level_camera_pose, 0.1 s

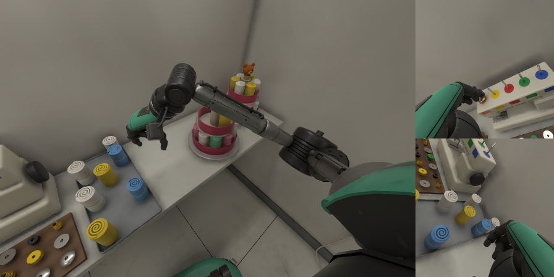R -143 339 296, 2 100 9, -99 1 16, 36, tips 15 11 124, 15 82 125, 6 43 74, -10 40 66, -22 39 59. L -502 172 17, 0 100 1, 81 1 -58, 96, tips 15 12 123, 21 -106 124, 4 -106 125, -13 -107 122, -28 -104 102. Base. Head -24 39. Camera 512, 4 72 70, 100 -5 0
R464585324502600509401501516036t500500500i500500500m500500500r500500500l500500500 L375543254500600501581501442096t500500500i500500500m500500500r500500500l500500500 B500500500 E500500

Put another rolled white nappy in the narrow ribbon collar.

R453589317502600506403501524036m500500499
